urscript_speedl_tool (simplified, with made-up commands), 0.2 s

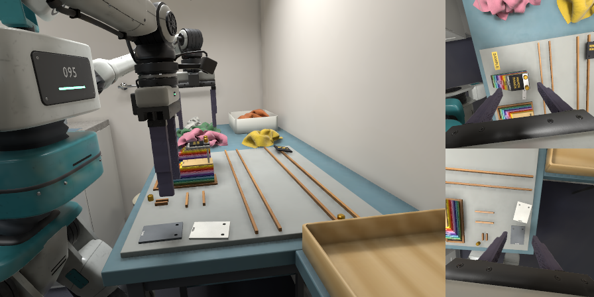R -106 174 459, 0 100 -1, 3 -1 -100, 68. L -91 144 876, 0 100 -1, 100 0 9, 96. Base. Camera 294, -2 26 97, 100 7 0

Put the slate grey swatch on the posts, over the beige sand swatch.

right: speedl(in_tool([0.001, -0.019, 0.190, 0.01, 0.03, -0.29]), a=5)
right: rq_move(120)
left: speedl(in_tool([0.221, 0.012, -0.026, 0.00, 0.00, 0.00]), a=5)
left: rq_move(64)
set_base([0.000, 0.000, 0.00])
